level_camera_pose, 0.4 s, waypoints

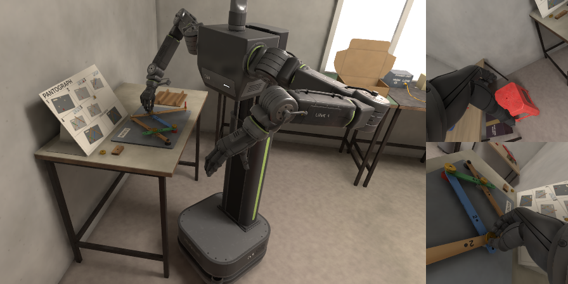R -295 640 1349, 0 100 1, -33 1 -94, 12, tips 13 27 105, 20 52 105, 5 52 106, -8 34 56, -18 33 50. L 62 421 569, 0 100 0, 99 0 16, 81, tips 13 10 103, 18 -89 104, 3 -90 105, -11 -90 102, -24 -88 86. Base. Camera 699, 3 52 85, 100 -6 0
R426660587500600501467501406012t500500500i500500500m500500500r500500500l500500500 L515605392500600500599500516081t500500500i500500500m500500500r500500500l500500500 B500500500

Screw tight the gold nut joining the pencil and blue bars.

R426659587500600500549500413012t500499500i500499500
